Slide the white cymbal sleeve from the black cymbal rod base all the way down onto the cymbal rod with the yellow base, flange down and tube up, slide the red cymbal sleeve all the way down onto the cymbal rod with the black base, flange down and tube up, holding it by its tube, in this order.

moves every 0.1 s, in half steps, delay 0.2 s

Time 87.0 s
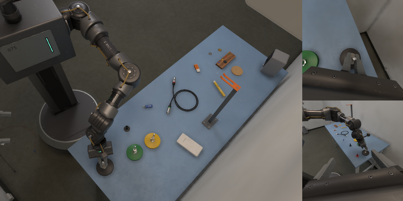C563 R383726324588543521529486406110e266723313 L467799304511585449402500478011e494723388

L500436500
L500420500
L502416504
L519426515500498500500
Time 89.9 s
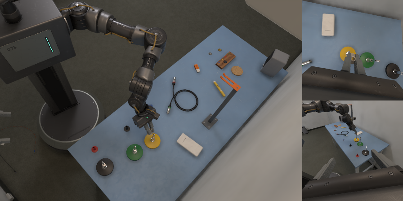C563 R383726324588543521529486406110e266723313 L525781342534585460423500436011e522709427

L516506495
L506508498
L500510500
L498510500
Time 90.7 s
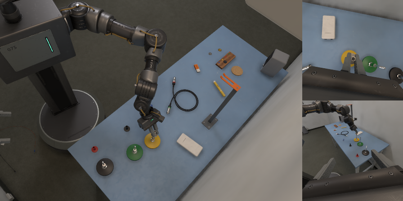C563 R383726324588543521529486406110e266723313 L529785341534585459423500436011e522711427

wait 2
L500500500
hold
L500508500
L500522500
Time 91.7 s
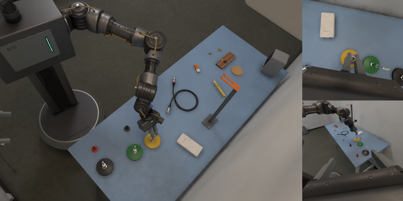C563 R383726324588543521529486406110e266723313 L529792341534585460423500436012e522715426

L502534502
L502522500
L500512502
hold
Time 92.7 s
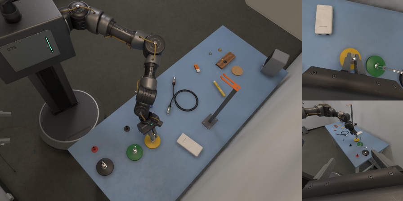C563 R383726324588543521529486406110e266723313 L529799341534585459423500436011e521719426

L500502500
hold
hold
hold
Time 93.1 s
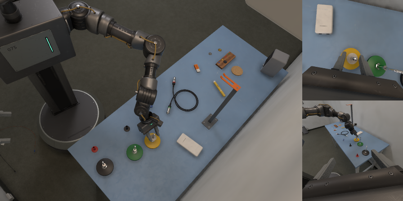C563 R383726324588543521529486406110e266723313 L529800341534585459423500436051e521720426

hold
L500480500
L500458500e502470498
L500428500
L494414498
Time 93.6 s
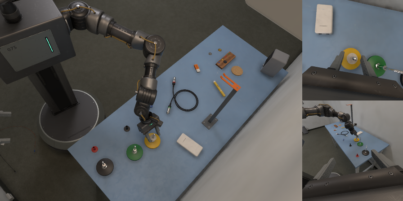C563 R383726324588543521529486406110e266723313 L529799341534585459423500436050e521719426

L470416494
L439434488500504500500
L411458484500512500500
L397478480502520500500
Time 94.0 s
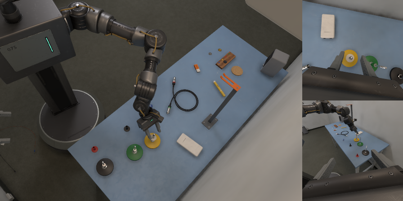C563 R383726324588543521529485406110e266723313 L526783341534585459423500436050e522709425

L390494479502524500500
L390508479502526502500e479500455
L389516481502526502500e479504451
L391518481500526502500e477506453
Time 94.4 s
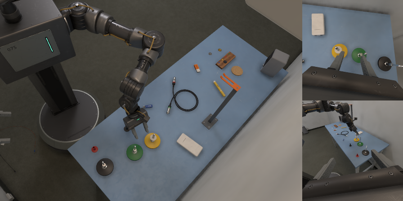C563 R383726324588543521529486406110e266723313 L509779338530585456416500445050e519708419

L388518479500528500500
L388518479500528500500
L388518479502528500500
L389518481502526502500
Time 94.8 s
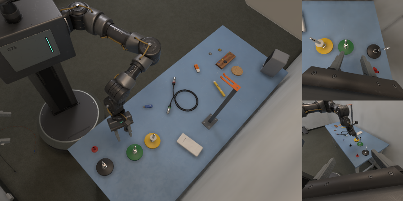C563 R383726324588543521529486406110e266723313 L489782334521585452408500460050e515709410

L391520481502526502500
L393522483500526502500
L405530484500520500500
L419538487
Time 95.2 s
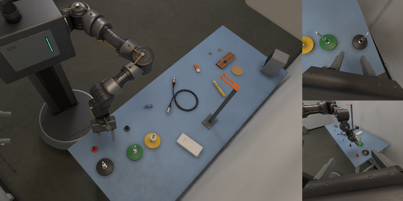C563 R383726324588543521529486406110e266723313 L467785330512586450403500477050e507712399

L447542491500504500500
L472540494
L492526499
hold
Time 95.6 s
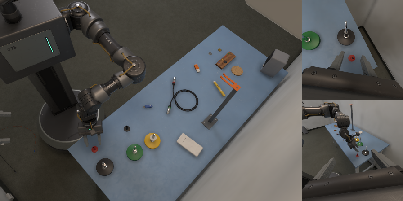C563 R383726323588543521529486406110e266723313 L451793327507586449401500486050e498719390

hold
hold
L500500500
hold
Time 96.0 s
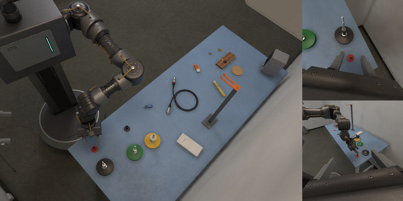C563 R383726324588543521529485406110e266723313 L451795327507586449401500486050e498720391

hold
L500522500
L500544500
L500564500e496540506
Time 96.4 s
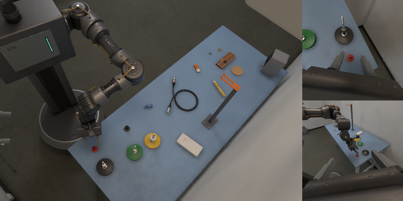C563 R383726324588543521529486406110e266723313 L451795327507586449401500486050e498721391

L500566500
L498560500
L500550502
L500536502
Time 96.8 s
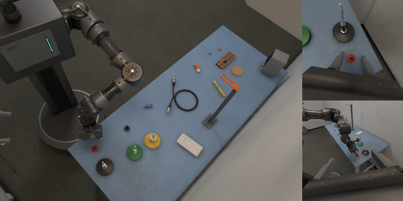C563 R383726324588543521529486406110e266723313 L451807327507586449401500486050e497729392

L502526502
L500514500
hold
hold
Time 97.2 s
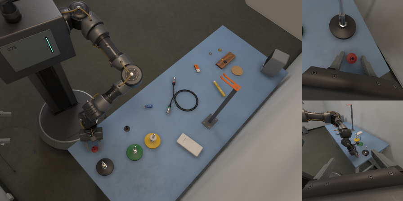C563 R383726324588543521529486406110e266723313 L451814327507586449401500486050e497733393

hold
L500500500500500500460
L500500500500500500460
L500500500500500500460
L500500502500500500460
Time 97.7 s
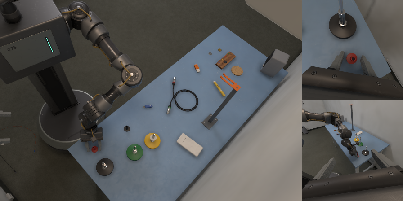C563 R383726324588543521529486406110e266723313 L451814327507586449401500486049e497733393

L500500502500500500473
hold
hold
hold
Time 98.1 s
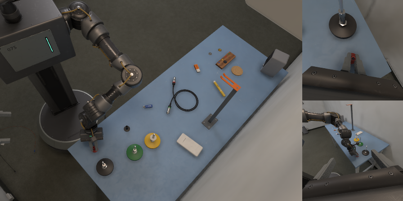C563 R383726324588543521529486406110e266723313 L451814327507586449401500486012e497733393

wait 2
L500484500
L500468498
L504440494500498500500
L507422490500496500500
L517404481500494500500
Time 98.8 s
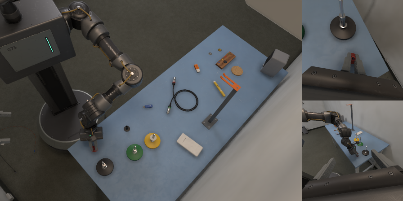C563 R383726324588543521529486406110e266723313 L451809327507586449401500486011e498730392

L526396472500492500500
L536396464500492500500
L538406460502492500500
L541430457500494500500
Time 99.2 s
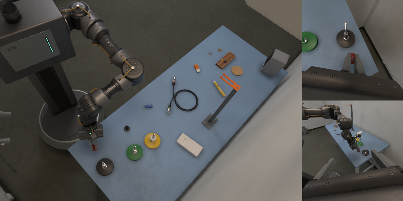C563 R383726324588543521529486406110e266723313 L454792323509585449402500482011e498720391

L537458458500496500500e502462496
L532486466e502484500
L523502477
L513508489
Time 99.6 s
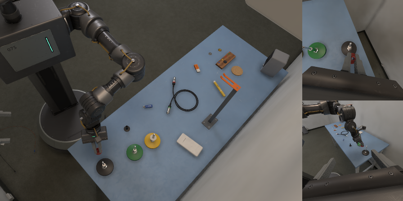C563 R383726324588543521529486406110e266723313 L462780315511586450402500479011e499710390

hold
hold
hold
hold
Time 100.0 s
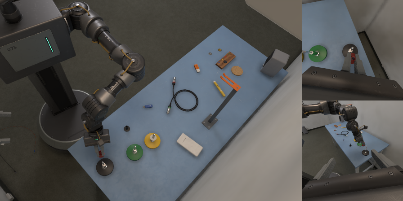C563 R383726324588543521529486406110e266723313 L464781313511586450402500479011e499710390

L505500482
L512500463
L513502457
L512506463
L508508475
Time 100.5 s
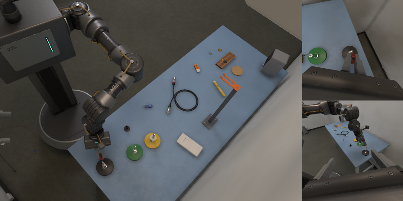C563 R383726324588543521529486406110e266723313 L466782307511586450402500479011e497710388

L507508488
L504506496
L500508498
L500508500
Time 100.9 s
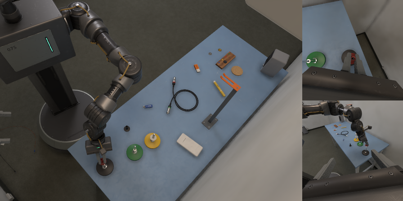C563 R383726324588543521529486406110e266723313 L467783304511586450402500479011e496711387

L500510500
L500508500
L500508500
L500506502
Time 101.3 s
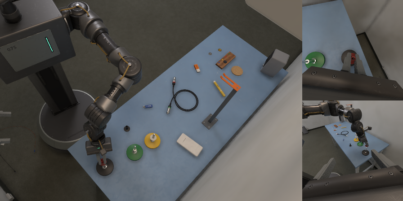C563 R383726324588543521529486406110e266723313 L467785304511586449402500479011e495712387

hold
hold
hold
L500514500
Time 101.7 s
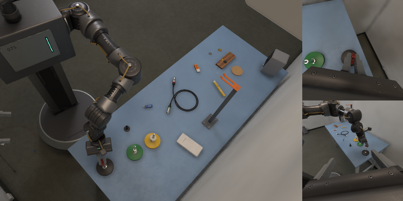C563 R383726324588543521529486406110e266723313 L467786304511586449402500479011e495713387

L500530500
L500548502
L500552502
L500550502
L500540502
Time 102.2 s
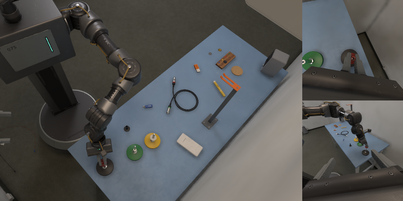C563 R383726324588543521529486406110e266723313 L467790304511586450402500479011e495716387

L500528502
L500518502
L500510502
L500504502
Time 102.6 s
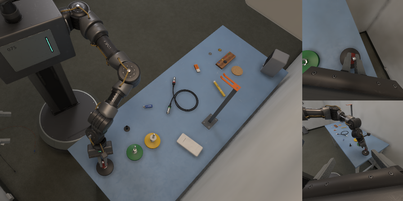C563 R383726324588543521529486406110e266723313 L467799304511586450402500479011e494722387

hold
hold
L500504502500500500539
hold
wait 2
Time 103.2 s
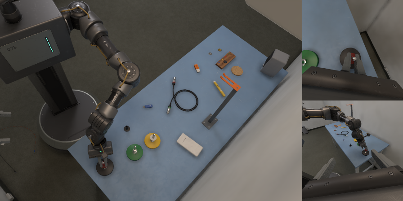C563 R383726324588543521529486406110e266723313 L467799304511586449402500479011e494722387

hold
hold
L500496500
L500480500
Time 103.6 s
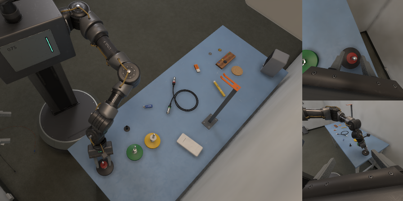C563 R383726324588543521529486406110e266723313 L467800304511586449402500479051e494722387

L500458500
L500430500
L500412500
L498406506
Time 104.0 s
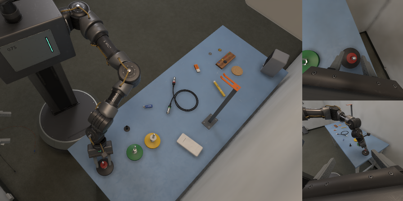C563 R383726324588543521529486406110e266723313 L467795304511586449402500479050e495718387

L497408514
L496416524
L494426530
L494444530
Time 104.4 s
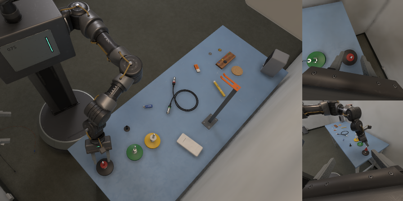C563 R383726324588543521529486406110e266723313 L466778306511585449402500479050e497707388

L494462524
L497482514
L498492506
hold
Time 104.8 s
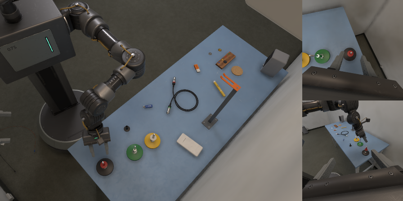C563 R383726324588543521529486406110e266723313 L465768311511585449402500479050e499702390

L500500500
hold
hold
hold
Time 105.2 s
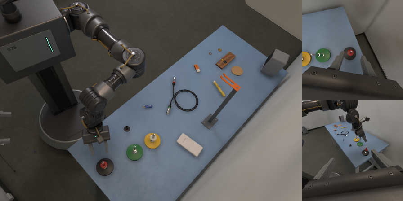C563 R383726324588543521529486406110e266723313 L465767311511586449402500479050e499701390

hold
hold
hold
hold
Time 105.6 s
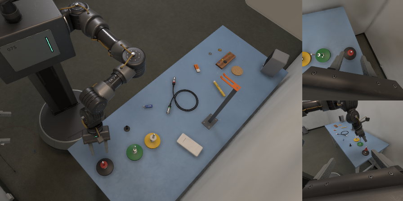C563 R383726324588543521529486406110e266723313 L465767311511586449402500479050e499702390

hold
hold
hold
hold
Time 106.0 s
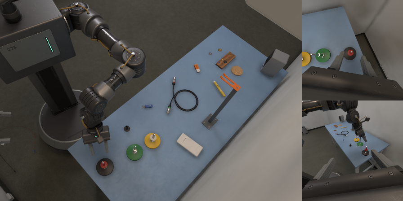C563 R383726324588543521529486406110e266723313 L465767311511586449402500479050e499702390

done
